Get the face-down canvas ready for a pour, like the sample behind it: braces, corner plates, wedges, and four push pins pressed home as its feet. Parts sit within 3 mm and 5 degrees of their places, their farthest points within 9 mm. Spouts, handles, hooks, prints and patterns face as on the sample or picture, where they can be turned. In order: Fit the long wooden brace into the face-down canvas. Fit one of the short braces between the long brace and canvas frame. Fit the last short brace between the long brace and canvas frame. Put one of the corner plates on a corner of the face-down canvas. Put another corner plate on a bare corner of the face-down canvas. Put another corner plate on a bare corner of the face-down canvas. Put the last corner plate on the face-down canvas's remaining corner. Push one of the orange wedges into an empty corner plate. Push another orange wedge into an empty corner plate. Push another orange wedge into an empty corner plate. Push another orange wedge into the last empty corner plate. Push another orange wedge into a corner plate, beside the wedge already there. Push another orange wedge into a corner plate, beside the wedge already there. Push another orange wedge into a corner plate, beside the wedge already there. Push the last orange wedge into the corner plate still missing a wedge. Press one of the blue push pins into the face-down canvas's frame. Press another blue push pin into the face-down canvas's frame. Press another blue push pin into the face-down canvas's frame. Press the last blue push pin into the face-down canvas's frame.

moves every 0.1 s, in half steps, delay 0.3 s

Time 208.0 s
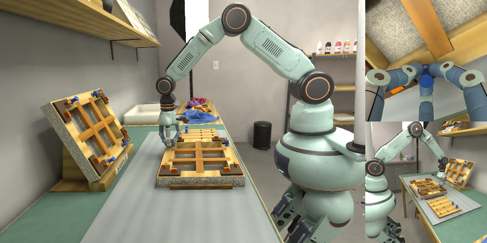C515 R484583471500600500411500454011t500487646i511507647m489507647e550464463

R500476500t500496500
R500476500
R500476500
R500478500
R500486500
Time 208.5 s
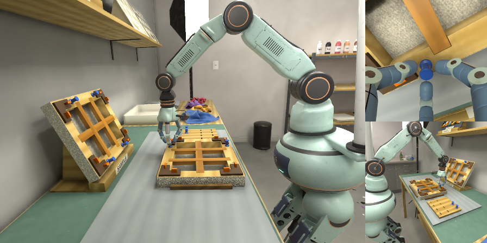C515 R484578471500600500411500454028t500479646i519511647m481511647e552462463

hold
hold
R503490505500502500500
R505480515500504500500
R513480542500510500500
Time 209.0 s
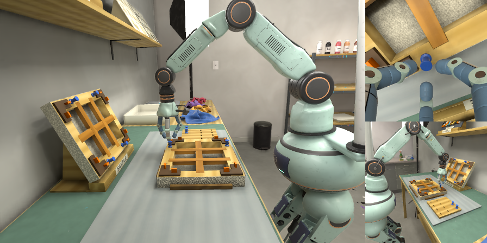C515 R484574471500600500411500454028t500478646i519511647m481511647e553460463

R521486570500516500500
R525492588500520500500
R528498597500522500500
R529504601500524500500
R532508602500524500500
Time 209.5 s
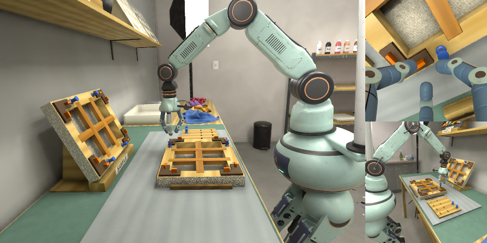C515 R486570480500600500408500461028t500478646i519511647m481511647e556458466

R532510602502524499500
R529514599502524499500
R529520599500524500500
R529524599500522500500
R529532590502520499500
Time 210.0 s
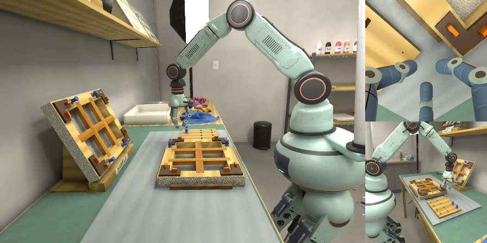C515 R494571508500600500402500482028t500478646i519511647m481511647e559458478

R523538578502518499500
R514544549502512499500
R506548522
R503542505
R500530500
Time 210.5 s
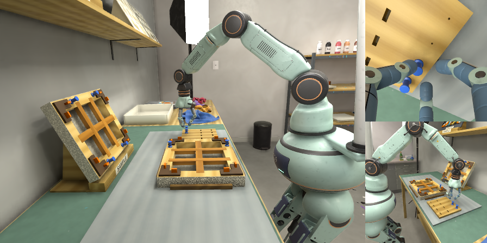C515 R502579533500600499400500503028t500478646i519511647m481511647e558465492

R500518500
hold
hold
Rt500504500i496497500m505497500
hold
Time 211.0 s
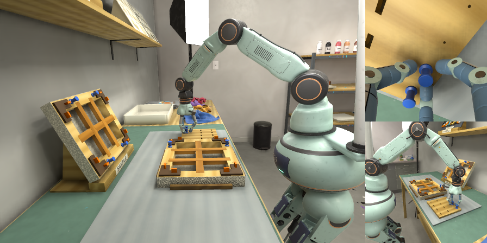C515 R503588536500600500400500505028t500478646i519511647m481511647e556470495

Rt500504500i495497500m505497500
Rt500504500i495497500m505497500
Rt500504500i495498500m505497500
Rt500504501i495497500m505497500
Rt500504500i495497499m505497499
Rt500501500i499499499m502499499
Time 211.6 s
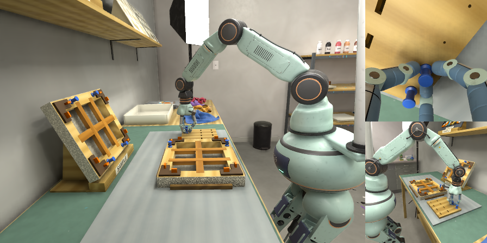C515 R503588536500600500400500505015t500484646i513508647m487508647e556470495

Rt500503498i496498497m505497497
Rm504497497
Ri496498498
hold
hold
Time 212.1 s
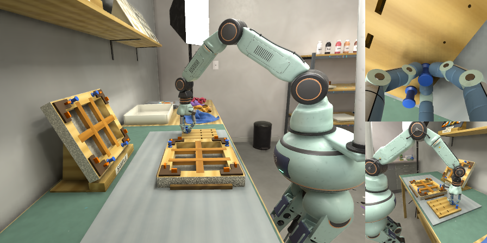C515 R503588536500600500400500505009t500487647i511506646m490506647e556470495

R500484500
R500468496500502500500
R497456479500504500500
R491454458500506500500
R486458432500510500500
